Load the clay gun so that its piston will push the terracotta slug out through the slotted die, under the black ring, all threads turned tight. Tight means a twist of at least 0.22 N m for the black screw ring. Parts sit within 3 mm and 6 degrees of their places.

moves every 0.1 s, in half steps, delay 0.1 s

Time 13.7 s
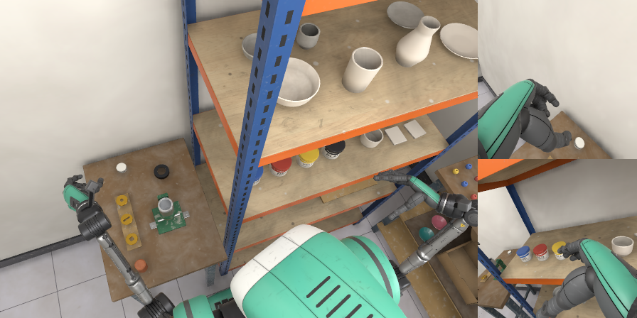C562 R624731344417555490481489597096t515488623i521606624m504606625r487607622l472604602e637778294 L407756366514561578598500482031t515485624i515422625m506457574r490460566l478461560e464783272

hold
R500498500
hold
L501508507
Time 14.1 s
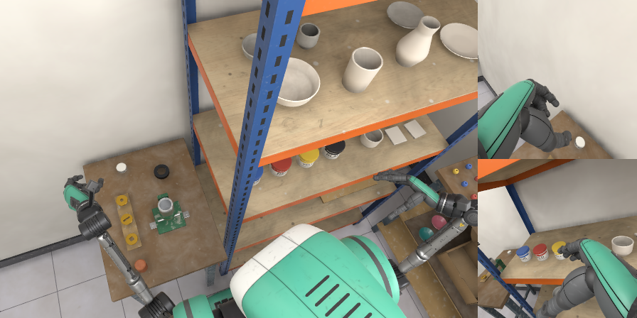C562 R624731344417555490481489598096t515488623i521606624m504606625r487607622l472604602e637778294 L407756366514561578598500482031t515485624i515422625m506457574r490460566l478461560e464783272

L505526519e501502492
L509552536e497504481
L508570547e504506486
L511584557e509506495
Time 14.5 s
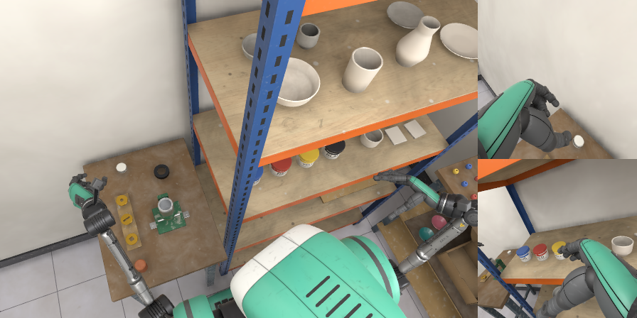C562 R624731344417555490481489598096t515488623i521606624m504606625r487607622l472604602e637778294 L409768374514561578598500482031t515485624i515422625m506457574r490460566l478461560e464784270

L511586561e504502500
L513590562e504500506
L514592560500498500500e503498512
L513586556e496494514
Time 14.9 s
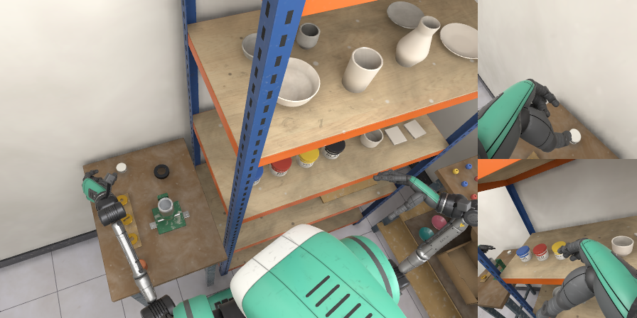C562 R624731344417555490481489598096t515488623i521606624m504606625r487607622l472604602e637778294 L412786387514561578598500482031t515485624i515422625m506457574r490460566l478461560e465784271

L509578550e499494517
L506562537e505494519
L505544528
L503520514
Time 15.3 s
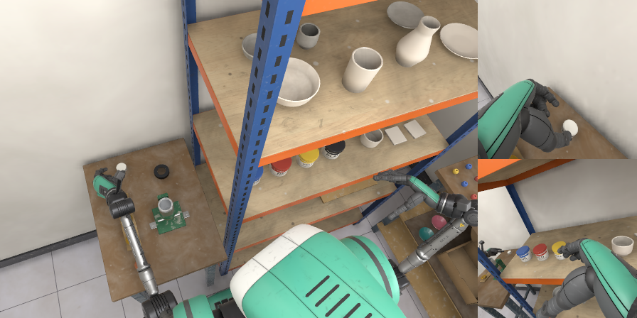C562 R624731344417555490481489598096t515488623i521606624m504606625r487607622l472604602e637778294 L413798394514561578598500482031t515485624i515422625m506457574r490460566l478461560e465783275

L502508505
hold
hold
L501510513e491496505
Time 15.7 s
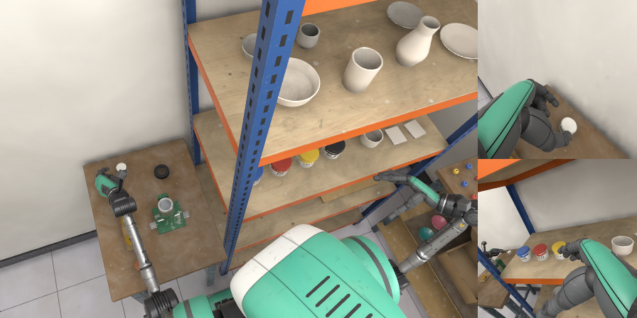C562 R624731344417555490481489598096t515488623i521606624m504606625r487607622l472604602e637778294 L413799395514561578598500483031t515485624i515422625m506457574r490460566l478461560e466783275

L504526526e486490513
L506536531e491488520
L506534531t500497500i500503500e495486522
L505532524t500495500i500504500r500500499e499490519
